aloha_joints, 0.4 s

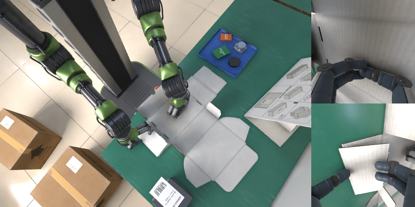R joints 5 -11 97 -14 -74 -79, 444 -219 17, 30 42 -86, 7 89 46, 45, tips 0 -33 129, 12 30 130, -12 29 131. L joints -32 10 71 -17 -82 -55, 486 -47 0, 14 -43 -89, 8 90 -42, 0, tips 0 2 124, 12 -2 125, -12 -2 128. Torso joints 688. Base. Camera 627 -229 846, -29 18 -94, 76 64 -11
[-0.566, 0.182, 1.238, -0.303, -1.431, -0.951, 0.00, 0.000, 0.002, 0.124, 0.012, -0.002, 0.125, -0.012, -0.002, 0.128, 0.091, -0.192, 1.687, -0.246, -1.293, -1.385, 0.36, 0.000, -0.033, 0.129, 0.012, 0.030, 0.130, -0.012, 0.029, 0.131, 0.688, 0.000, 0.000, 0.000]

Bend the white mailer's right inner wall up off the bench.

[-0.566, 0.180, 1.221, -0.302, -1.412, -0.945, 0.00, 0.000, -0.003, 0.120, 0.012, 0.002, 0.126, -0.012, 0.003, 0.125, 0.163, -0.178, 1.681, -0.122, -1.306, -1.483, 0.21, 0.000, -0.027, 0.127, 0.012, 0.024, 0.129, -0.012, 0.025, 0.130, 0.687, 0.000, 0.000, 0.000]
